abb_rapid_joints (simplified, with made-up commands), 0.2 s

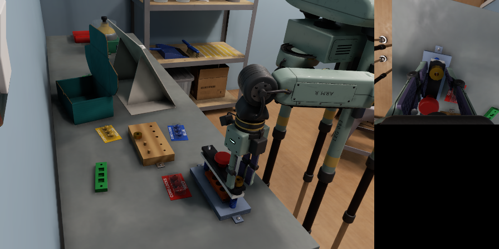R joints -99 108 81 115 69 91 60, 560 267 115, 0 0 -100, 97 23 0, 36. Torso joints 568. Base. Camera 920 764 611, -34 -79 -51, -93 35 7
MoveAbsJ [-99.1,108.5,80.8,114.5,69.3,90.5,60.0], v10, fine, tool0;
g_MoveTo 36.0;
Set_torso [567.9];
Set_base [0.0,0.0,0.0];

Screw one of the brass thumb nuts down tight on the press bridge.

MoveAbsJ [-99.4,109.9,81.6,114.6,68.3,89.1,34.0], v30, fine, tool0;
Set_base [-0.1,0.0,0.0];
